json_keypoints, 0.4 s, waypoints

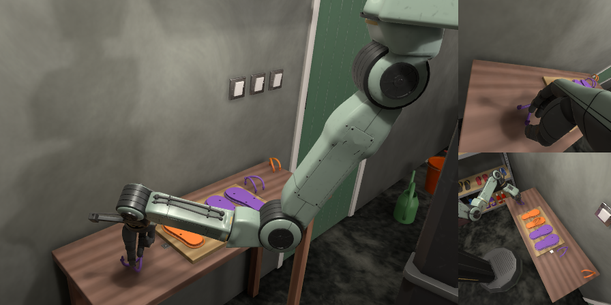R 581 241 878, -2 13 -99, 62 -78 -12, 26, tips 19 34 149, 31 79 150, 8 79 150, -13 49 80. Camera -122 769 1616, 54 -73 -43, -79 -62 5
{"arm": {"points": [583.9, 224.6, 997.3, 566.8, 258.5, 881.1, 595.2, 222.5, 875.7], "thumb": [19.2, 33.6, 148.5], "index": [30.6, 78.9, 150.4], "middle": [8.2, 78.8, 150.1], "ring": [-13.3, 48.7, 79.9]}}

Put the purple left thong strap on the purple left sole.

{"arm": {"points": [583.5, 228.2, 969.5, 566.6, 263.0, 853.5, 595.1, 227.0, 847.8], "thumb": [19.1, 34.4, 148.5], "index": [30.6, 77.4, 149.9], "middle": [8.2, 77.8, 149.7], "ring": [-13.3, 48.7, 80.0]}}
